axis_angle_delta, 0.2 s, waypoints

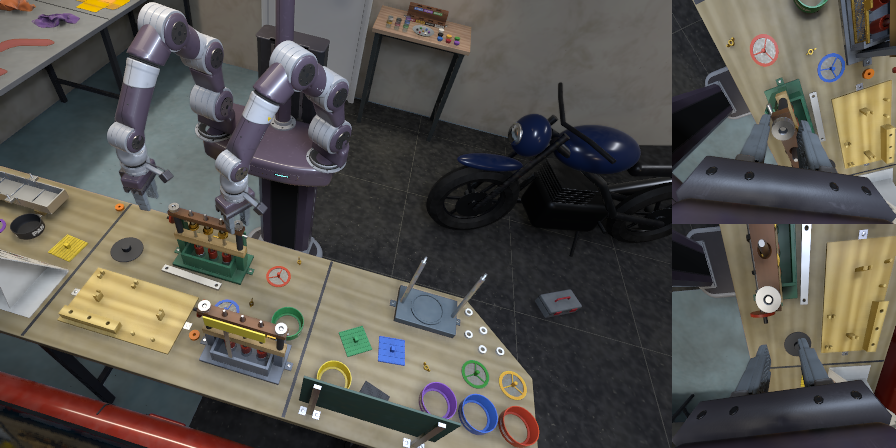R 381 -259 250, 0 1 -100, 99 11 0, 40. L 368 2 240, 1 -1 -100, 86 -50 1, 39. Base. Camera 1014 337 1132, -64 -6 -77, -25 96 13

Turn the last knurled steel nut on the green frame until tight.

right position: 0.0 -0.1 0.0; rotation: 0.79 -0.44 0.43 0.2
left position: 0.1 0.0 0.0; rotation: 0.00 0.00 1.00 50.3
base: 0.0 0.0 0.0
